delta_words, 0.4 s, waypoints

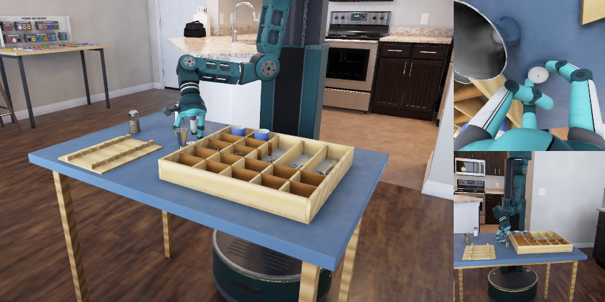R -104 390 1090, 5 100 -1, -16 2 99, 43, tips 0 29 106, 35 20 153, -16 9 162. Base. Camera 415, 0 36 93, 100 -1 0

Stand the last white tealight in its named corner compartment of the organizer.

R up 15 near 2 tipaway 0 close 3t500500499i497498500m501500500
